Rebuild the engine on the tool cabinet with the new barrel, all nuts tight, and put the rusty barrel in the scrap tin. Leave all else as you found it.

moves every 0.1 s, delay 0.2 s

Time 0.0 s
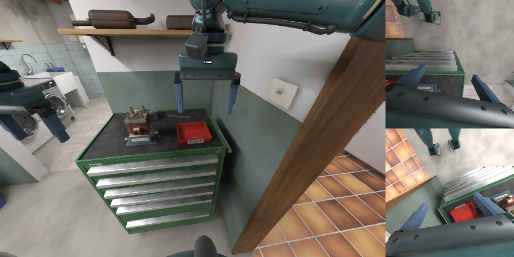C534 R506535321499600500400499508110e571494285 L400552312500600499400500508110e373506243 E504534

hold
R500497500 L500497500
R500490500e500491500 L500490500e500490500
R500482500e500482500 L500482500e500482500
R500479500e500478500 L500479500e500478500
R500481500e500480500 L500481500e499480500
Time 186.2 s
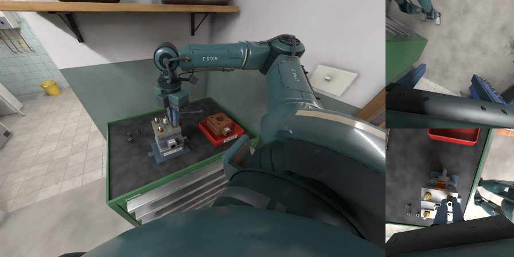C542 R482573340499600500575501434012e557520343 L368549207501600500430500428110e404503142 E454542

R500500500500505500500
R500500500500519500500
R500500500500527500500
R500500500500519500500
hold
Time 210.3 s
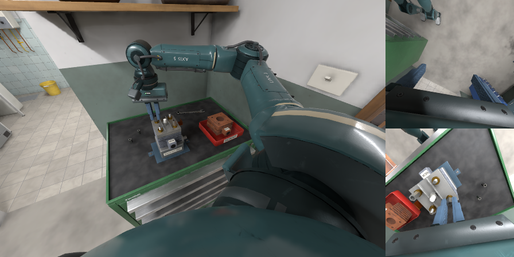C542 R463573346499600501400499501012e538525347 L368549207501600499430500428110e404503142 E454542

R500500500500556500500
R500500500500556500500e500495499
R500500500500557500500
R500500500500557500500
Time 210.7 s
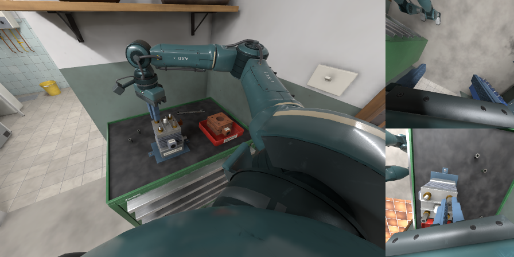C542 R463573346499600501433499575012e538524347 L368549207501600499430500428110e404503142 E454542

R500500500500556500500
R500500500500556500500e501494499
R500500500500557500500
R500500500500556500500
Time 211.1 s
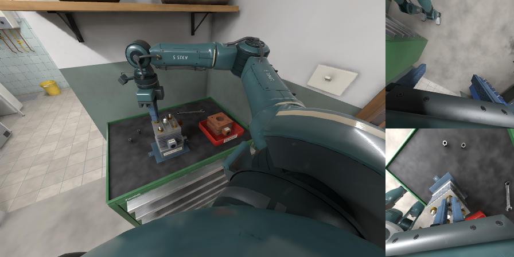C542 R463573346500600500511500599012e538522346 L368548207501600500430500428110e404503142 E454542

R500500500500556500500
R500500500500556500500
R500500500501555500500e501493498
R500500500501548500500
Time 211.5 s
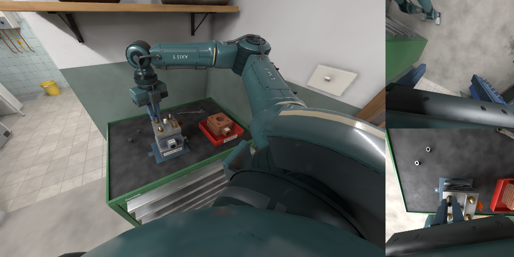C542 R463573346499600500581500558012e538521346 L368549207501600499430500428110e404503142 E454542

R500500500501540500500
R500499500501536500500
R500499500501535500500
R500499500501535500500
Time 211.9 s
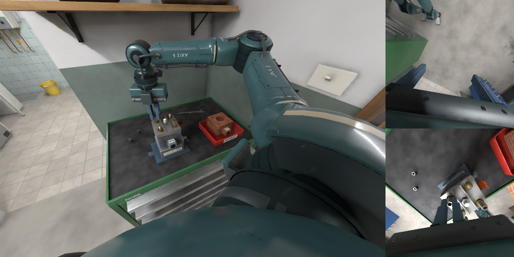C542 R463573346499600500600501495012e538519345 L368548207501600500430500428110e404503142 E454542

R500499500500534500500
R500499500500526500500
R500500500500497500500
hold
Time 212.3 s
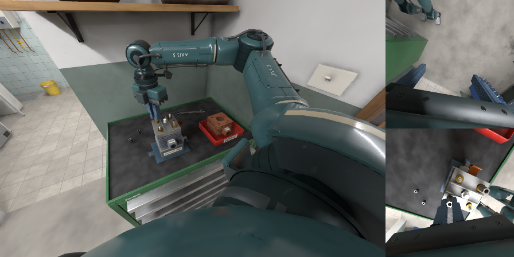C542 R463573346499600500586501449012e538518345 L368548207501600499430500428110e404503142 E454542

hold
hold
hold
R500500500500515500500
R500500500500528500500
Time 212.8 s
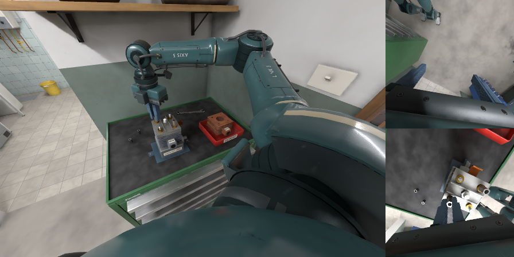C542 R463573346499600500589501454012e538518345 L368548207501600499430500428110e404503142 E454542

R500500500500522500500
R500500500500510500500
hold
hold
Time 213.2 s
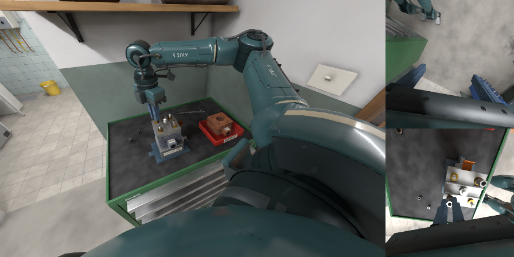C542 R463573346499600500575501434012e538518345 L368548207501600499430500428110e404503142 E454542

R500500500500502500510
hold
hold
hold
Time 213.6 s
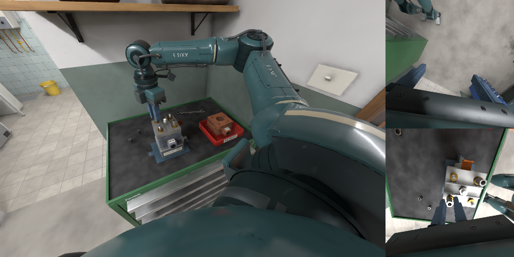C542 R463573346499600500574501432022e538518345 L368548207501600500430500428110e404503142 E454542

hold
hold
R497491500500496500500
R493484501500490500500
R483486502500477500500
